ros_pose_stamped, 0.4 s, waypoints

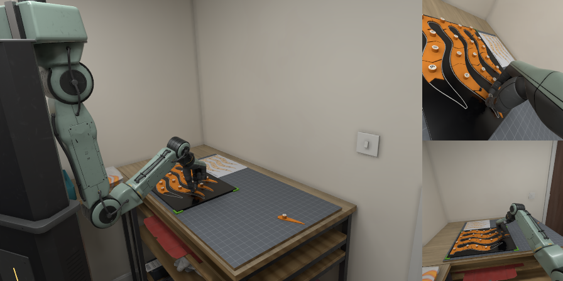R 522 -132 57, 2 0 -100, 100 -2 2, 2, tips 19 40 149, 21 70 150, 8 53 82, -13 50 73. Base. Camera -531 -688 628, 88 38 -29, 38 -92 -7
pose: {position: {x: 0.5219, y: -0.1321, z: 0.0569}, orientation: {x: 0.715, y: 0.699, z: 0.007, w: 0.009}}
gripper: {position: 0.0021}
thumb: {thumb_x: 0.0193, thumb_y: 0.0401, thumb_z: 0.1487}
index: {index_x: 0.0214, index_y: 0.0700, index_z: 0.1504}
middle: {middle_x: 0.0082, middle_y: 0.0527, middle_z: 0.0817}
ring: {ring_x: -0.0134, ring_y: 0.0495, ring_z: 0.0728}
base: {forward: 0.0000, left: 0.0000, turn_left: 0.000}

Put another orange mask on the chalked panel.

pose: {position: {x: 0.5233, y: -0.1308, z: 0.0446}, orientation: {x: 0.717, y: 0.697, z: 0.008, w: 0.008}}
gripper: {position: 0.0012}
thumb: {thumb_x: 0.0197, thumb_y: 0.0442, thumb_z: 0.1478}
index: {index_x: 0.0215, index_y: 0.0661, index_z: 0.1493}
middle: {middle_x: 0.0081, middle_y: 0.0526, middle_z: 0.0815}
ring: {ring_x: -0.0133, ring_y: 0.0496, ring_z: 0.0727}
base: {forward: -0.0003, left: 0.0000, turn_left: 0.000}
